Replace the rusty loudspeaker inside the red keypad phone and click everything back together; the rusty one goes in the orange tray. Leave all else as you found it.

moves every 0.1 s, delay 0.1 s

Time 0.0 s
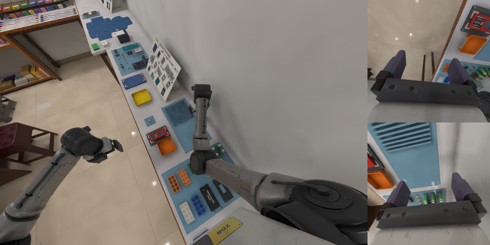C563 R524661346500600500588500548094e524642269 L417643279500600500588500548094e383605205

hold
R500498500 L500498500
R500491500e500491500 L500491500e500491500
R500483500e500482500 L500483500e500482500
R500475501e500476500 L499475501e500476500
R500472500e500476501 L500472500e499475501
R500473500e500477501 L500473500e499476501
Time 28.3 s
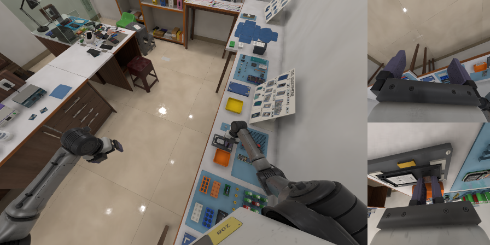C564 R579716311484591461593500462015e600654251 L415644280500600500588500548094e382606206

R480492465
R477498460
R478501462
R481501467
R487500477
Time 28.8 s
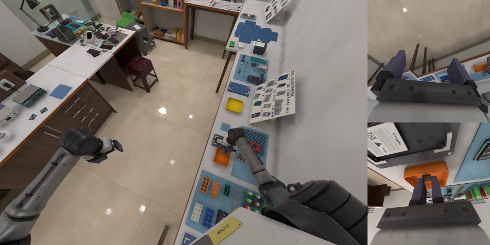C564 R570712295484591461593500462015e600656236 L415644280500600500588500548094e382606206

R492500486
R496500494
hold
hold
hold
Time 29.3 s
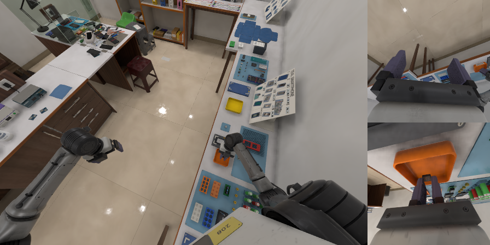C564 R566712289484591461593500462015e598656230 L415644280500600500588500548094e382606206

R500506500
R500512500
R500516500
R500516500
R500513500
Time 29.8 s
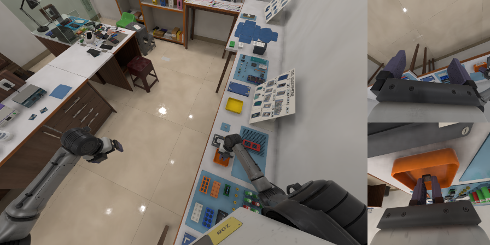C564 R566717288484591461593500462015e598657231 L415644280500600500588500548094e382606206

R500509500501499500509
R500505500
R500502500500500500500
hold
hold
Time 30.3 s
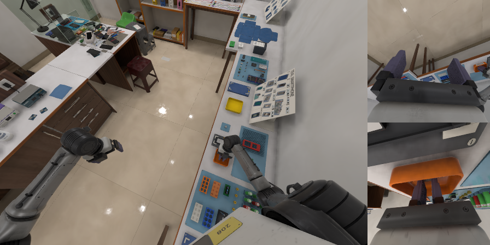C564 R566721288484591461593500463018e597657231 L415644280500600500588500548094e382606206

R500500500
hold
hold
R500492500
R500483500
R501474502
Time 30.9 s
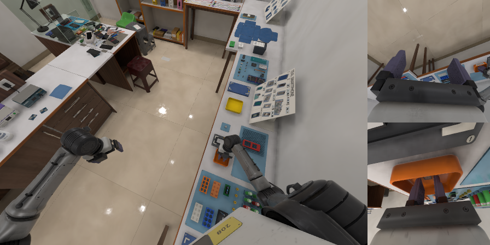C564 R566719288484591461593500463024e597657231 L415644280500600500588500548094e382606206

R502472507e512496505
R506479523e515495523
R512490541e510496539
R515499553
R515503556
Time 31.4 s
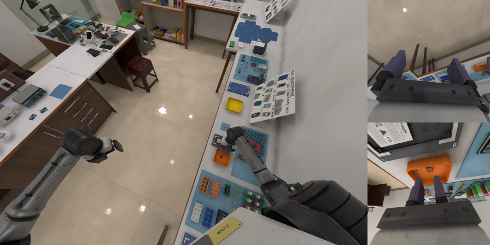C564 R569709300484591461593500463024e602655239 L415644280500600500588500548094e382606206

R515504555
R515504555
R515504555
R515505555
R515504553
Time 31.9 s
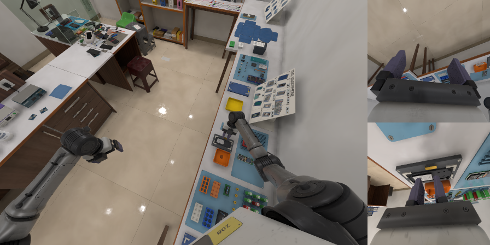C564 R577711328484590461593500463024e599651265 L415644280500600500588500548094e382606206

R513504546
R510503534
R506502521
R503501509
hold
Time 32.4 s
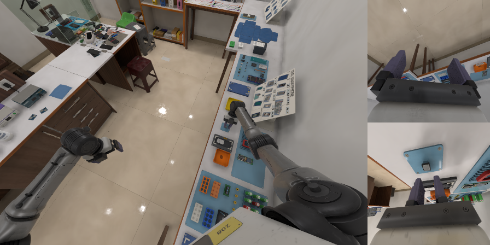C564 R582713346484591461593500462024e592642288 L415644280500600500588500548094e382606206

hold
hold
hold
R500507500
R501514499500499500500
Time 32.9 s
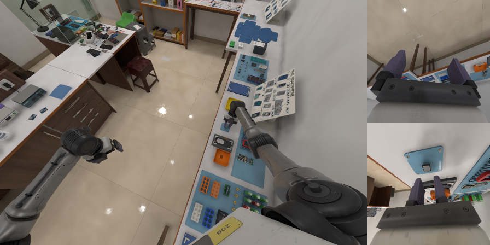C564 R582713347484591461593500463024e591641288 L415644280500600500588500548094e382606206

R500515499
R500511500
R500506500
hold
hold
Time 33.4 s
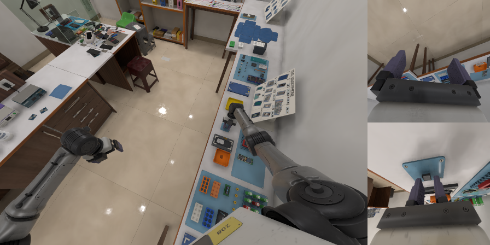C564 R582719346484591461593500463024e588640291 L415644280500600500588500548094e382606206

R500500500500500499492
hold
hold
hold
hold
R500500500500500500495
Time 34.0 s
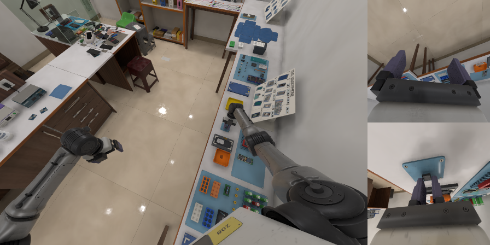C564 R582719346485591461593499463016e588640291 L415644280500600500588500548094e382606206

hold
hold
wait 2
R500491498
R500484493
R499487476501500498500
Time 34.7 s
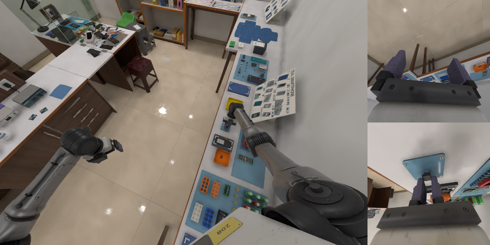C564 R582716346485591461593499463015e589641290 L415644280500600500588500548094e382606206

R497496458502500496500
R495502445502501494500
R495503444502501494500
R495503449502500495500
R497503455502500495500
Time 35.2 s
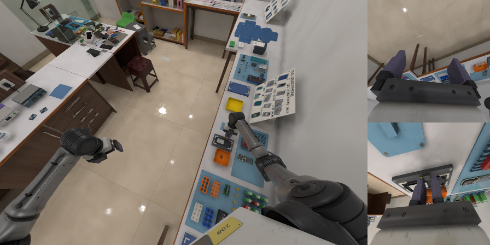C564 R580714324493593465593493463015e600650266 L415644280500600500588500548094e382606206

R498502467
R498501479501501498500
R499500492
hold
hold
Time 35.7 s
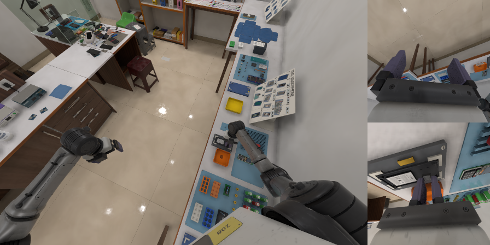C564 R579715311497594467592490462015e604653251 L415644280500600500588500548094e382606206

R500504500
R500507499
R499508499
R499506500
R498504500
R497501499500500501500
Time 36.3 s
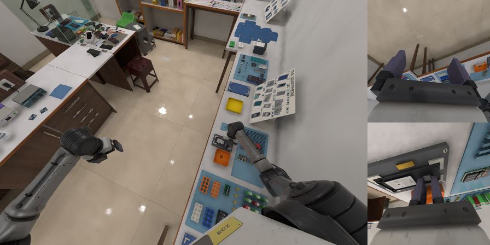C564 R579718311497594467592490462015e603653251 L415644280500600500588500548094e382606206

R498500499497500507500
R500501500494499513500
R500501501495499512500
R500501501498500505500
R500501500
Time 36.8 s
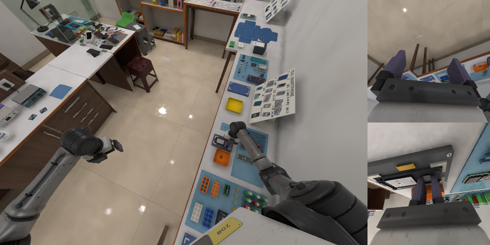C564 R579718311485591461593500463015e603653252 L415644280500600500588500548094e382606206

hold
hold
R500500500
hold
hold
hold
R500500500500500500510
R500500500500500500506
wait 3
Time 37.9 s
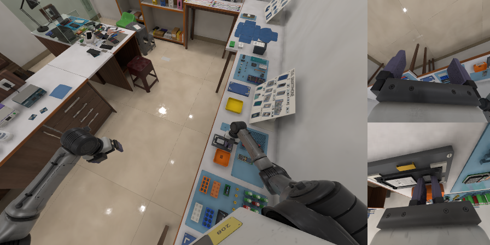C564 R579718311484591461593500463017e603653253 L415644280500600500588500548094e382606206

hold
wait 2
R500492500
R499485503
R498485517
R496491530500500500511
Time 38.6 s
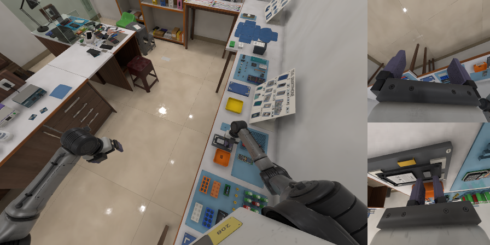C564 R579715311485591461593500463021e604652252 L415644280500600500588500548094e382606206

R495495531
R496498521
R499500508
hold
R500501500
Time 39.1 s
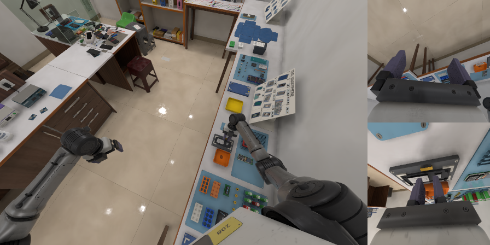C564 R577713322484591461593500463021e600651263 L415644280500600500588500548094e382606206

hold
hold
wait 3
R500507499
R500513499
R500515499
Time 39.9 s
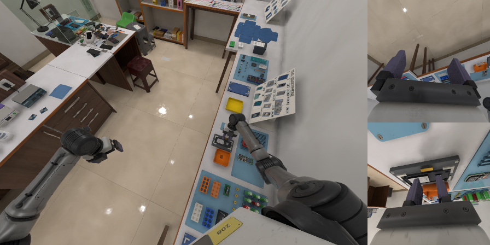C564 R577714323485591461593500463032e600651263 L415644280500600500588500548094e382606206

R500512500
hold
R500502501
hold
R500500500500500500492
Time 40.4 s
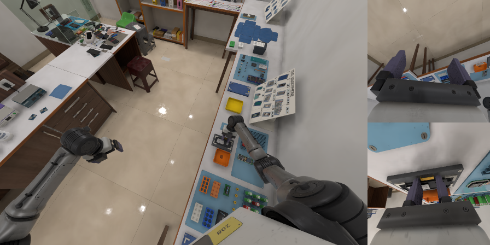C564 R577719322484591461593500463032e598652264 L415644280500600500588500548094e382606206

hold
hold
hold
hold
R500500500500500500495
hold
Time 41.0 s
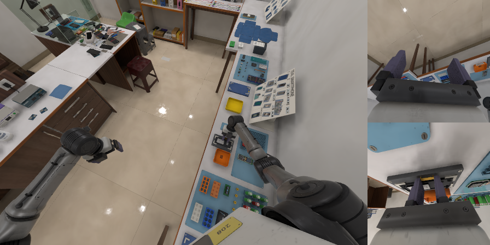C564 R577719322484591461593500463026e598652264 L415644280500600500588500548094e382606206

hold
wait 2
R500492499
R501486495
R504488483
R506496472
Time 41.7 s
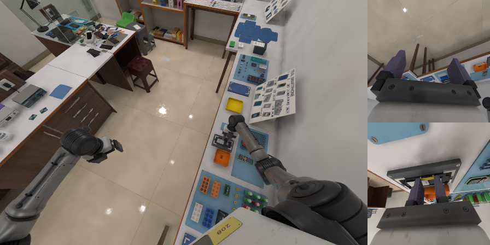C564 R577715321485591462593500463025e600652262 L415644280500600500588500548094e382606206

R504501472
R503501481
R501500492
hold
hold
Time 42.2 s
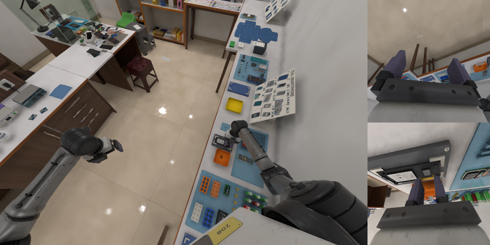C564 R579715311485591461593500463025e604652252 L415644280500600500588500548094e382606206

hold
R500504500
R500508500
R500509500
R500508500
R500507500
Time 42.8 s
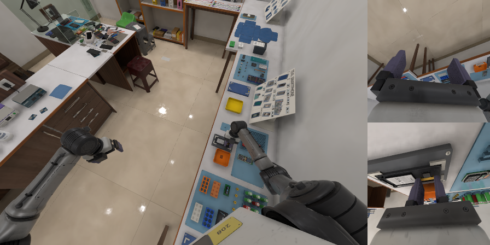C564 R579717311484591461593500463025e603653253 L415644280500600500588500548094e382606206

R500506500
hold
hold
R500503500
R500501500501500500510
R500500500500500500503
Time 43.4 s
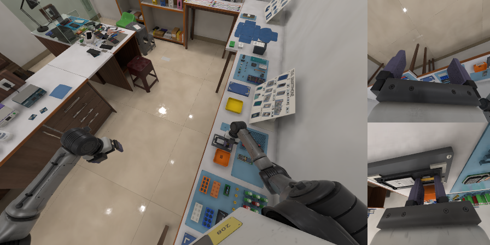C564 R579719311484591461593500463025e603653253 L415644280500600500588500548094e382606206

hold
hold
hold
hold
hold
R500493500
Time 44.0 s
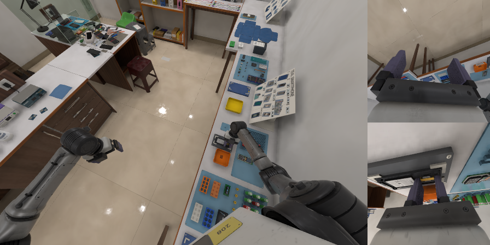C564 R579718311484591461593500463028e603653253 L415644280500600500588500548094e382606206

R500485499501501499500
R505480497501506498500
R509483492502514496526
R515491488503523494500
R518500484503530492500
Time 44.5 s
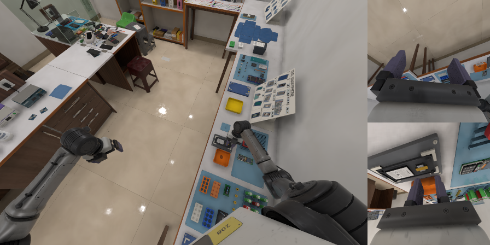C564 R582711309483592465587497451030e606652248 L415644280500600500588500548094e382606206

R521504483503533491500
R521504483504533490500
R521504483504533490500
R521505482504533490500
R522505482504533491500
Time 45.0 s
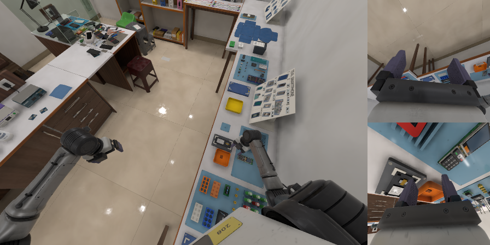C564 R592713301483597482545491411054e604654231 L415644280500600500588500548094e382606206

R523505483504533491500
R523504483504533490500
R522504483504533490500
R520504483504531491500
R518504485504527492500
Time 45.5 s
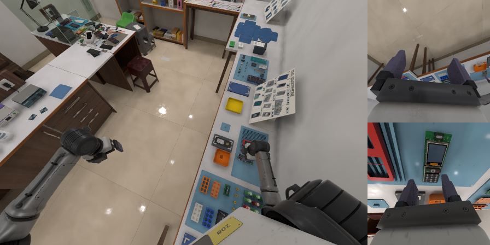C564 R604715292493600496486495401054e595655215 L415644280500600500588500548094e382606206

R513504490503519494500
R507504495501511497500
R503503498
R501502500500501499500
hold
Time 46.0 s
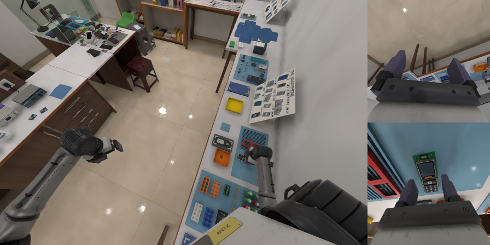C564 R609717288500600500462500407054e588656210 L415644280500600500588500548094e382606206

hold
hold
hold
R500507500
R500514499
R499516499
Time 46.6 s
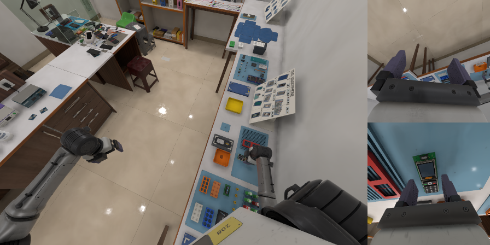C564 R609718288500600500462500407054e588656210 L415644280500600500588500548094e382606206

R499512499
R500507500
hold
R500501500500500500492
hold
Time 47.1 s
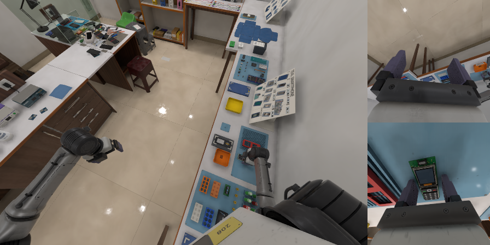C564 R608723288500600500463500407054e587657211 L415644280500600500588500548094e382606206

hold
R500501500500500500492
R500501500500500500492
hold
hold
hold
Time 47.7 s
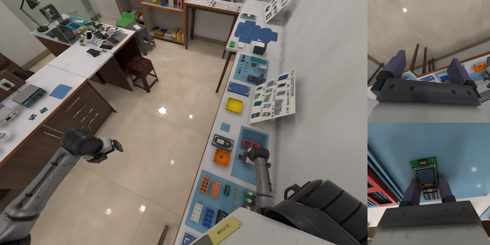C564 R608723288500600500463500407042e587657211 L415644280500600500588500548094e382606206

R499491501
R496483503
R485479513
R472483524500500501500
R461490533
R457496536501500501500e483509529
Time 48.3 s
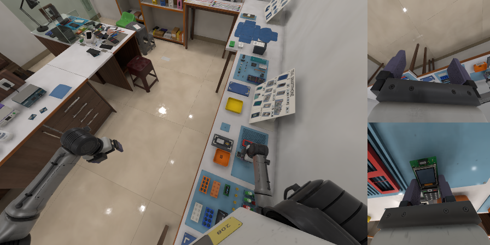C564 R603716293500600500463500407042e585658214 L415644280500600500588500548094e382606206

R456500537501500501500e482508531
R457500537
R459499535501500501500
R462500531
R473501522500500501500
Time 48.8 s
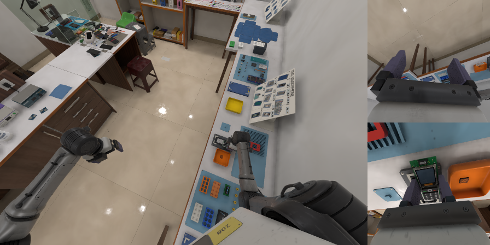C564 R581715311498600501463500407042e575661229 L415644280500600500588500548094e382606206

R483501514
R493500506
hold
hold
hold
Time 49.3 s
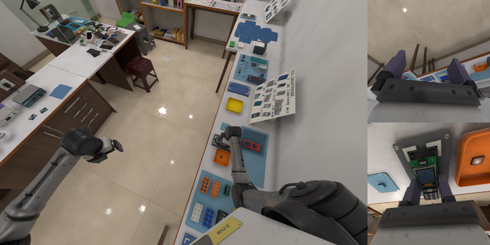C564 R572715318497600501463500407042e570662236 L415644280500600500588500548094e382606206

R500503500497500502500
R499506499494500503500
R500507500495500502500
R500507500497500501500
R502505499
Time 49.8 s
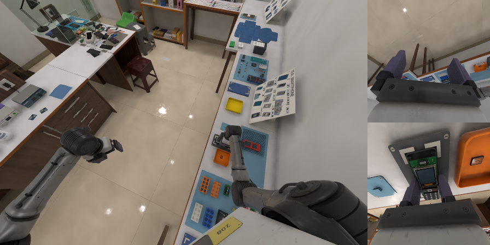C564 R572717318495600495463494407042e570662238 L415644280500600500588500548094e382606206

R503502499
R502500499500500498500
R501501500499500497500
R501501501
R502501503500500499500
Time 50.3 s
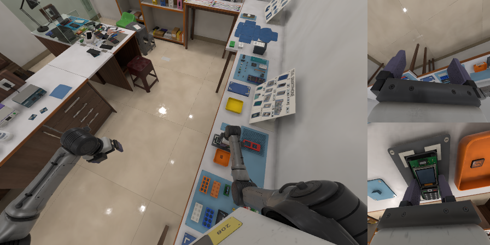C564 R573719317497600494463493408042e570662239 L415644280500600500588500548094e382606206

R501501502504500498500
R501501501507500497500
R500501500
R499501500502500499500
hold
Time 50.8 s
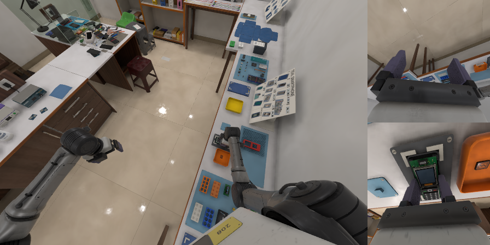C564 R573719318500600500463500407042e570662237 L415644280500600500588500548094e382606206

hold
hold
hold
R499501500500500500510
hold
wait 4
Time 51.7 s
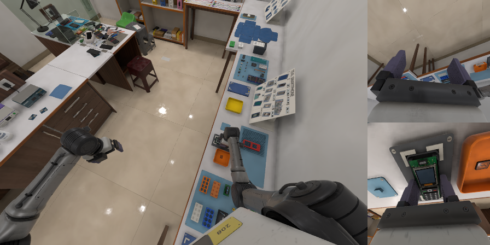C564 R573719318500600500463500407052e570662237 L415644280500600500588500548094e382606206

hold
hold
R500492500
R502485500e505499498
R513480499
R527481497500500500514
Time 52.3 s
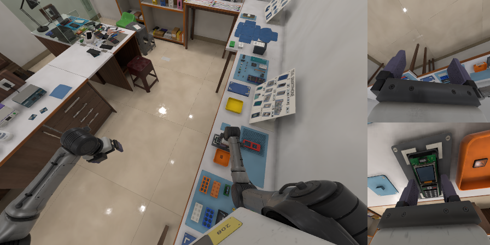C564 R573716318500600500463500407052e570662236 L415644280500600500588500548094e382606206

R541489495
R549498494
R552503493
R553503493
R554502494
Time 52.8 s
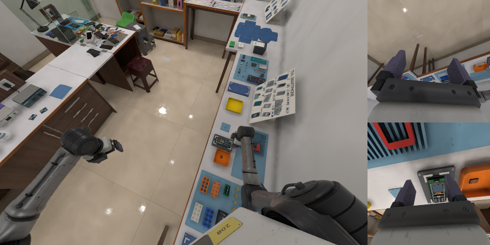C564 R593712315500600500463500407066e581661235 L415644280500600500588500548094e382606206

R553502494
R549502494e529493500
R543502494
R531501496
R519501498
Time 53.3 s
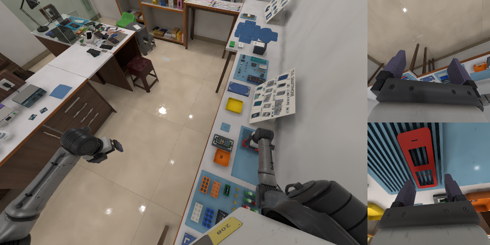C564 R618713312500600500463500407066e595657234 L415644280500600500588500548094e382606206

R508501500
hold
hold
hold
hold
hold
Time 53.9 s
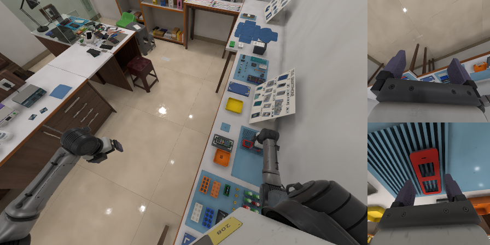C564 R624714312500600500463500407066e598657235 L415644280500600500588500548094e382606206

R500508499
R500515499
R499517500
R499513500
R500508500
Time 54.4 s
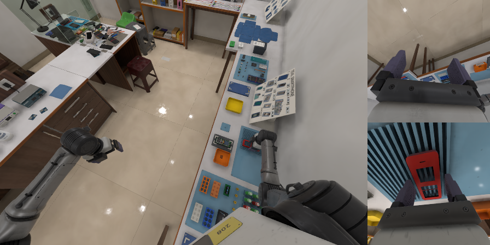C564 R623719312500600500463500407066e597657236 L415644280500600500588500548094e382606206

hold
hold
R500500500500500500492
R500500500
hold
hold
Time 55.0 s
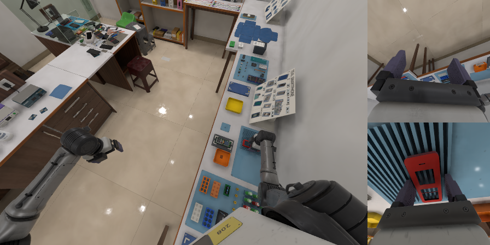C564 R623720312500600500463500407066e597657236 L415644280500600500588500548094e382606206

hold
R500500500500500500492
hold
R500500500500500500493
hold
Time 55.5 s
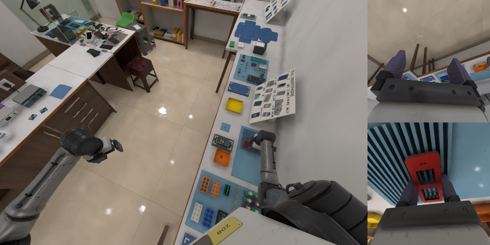C564 R623720312500600500463500407052e597657236 L415644280500600500588500548094e382606206

hold
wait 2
R499492500
R495485501
R482484502501500500500
R466489504
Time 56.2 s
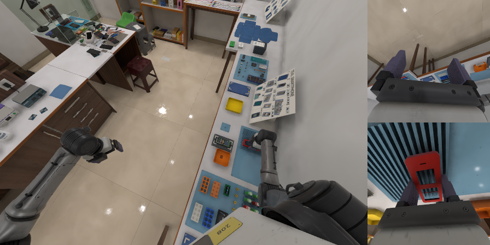C564 R622716312500600500463500407051e597657235 L415644280500600500588500548094e382606206

R453495505502500499500
R450499506
R450501505502500499500e474506496
R450501505502500499500e475505497
R450501505502500499500
